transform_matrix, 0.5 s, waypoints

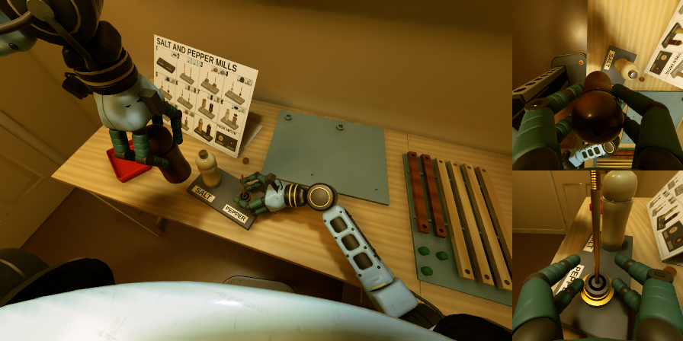R 376 79 71, 12 91 -41, 99 -13 0, 44, tips 19 -30 131, 19 30 131, -19 28 130, -19 -27 130. L 327 209 321, 0 -3 -100, 99 -13 1, 35, tips 19 26 131, 19 -26 131, -19 -26 130, -19 27 130. Base. Camera 121 10 608, 53 7 -84, 13 -99 0
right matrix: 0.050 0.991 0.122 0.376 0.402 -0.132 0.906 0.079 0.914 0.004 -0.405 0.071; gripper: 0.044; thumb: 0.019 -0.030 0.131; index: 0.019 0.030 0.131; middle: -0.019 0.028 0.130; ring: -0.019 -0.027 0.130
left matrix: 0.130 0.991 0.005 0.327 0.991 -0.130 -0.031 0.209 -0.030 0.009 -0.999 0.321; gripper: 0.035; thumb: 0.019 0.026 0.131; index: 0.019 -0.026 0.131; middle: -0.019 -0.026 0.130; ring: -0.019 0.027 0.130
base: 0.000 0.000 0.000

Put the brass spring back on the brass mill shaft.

right matrix: 0.057 0.989 0.138 0.370 0.403 -0.149 0.903 0.040 0.914 0.004 -0.407 0.092; gripper: 0.033; thumb: 0.019 -0.024 0.131; index: 0.019 0.025 0.131; middle: -0.019 0.025 0.132; ring: -0.019 -0.024 0.132
left matrix: 0.130 0.991 0.005 0.327 0.991 -0.130 -0.031 0.209 -0.030 0.009 -1.000 0.322; gripper: 0.020; thumb: 0.018 0.017 0.129; index: 0.020 -0.011 0.127; middle: -0.018 -0.007 0.124; ring: -0.018 0.007 0.124
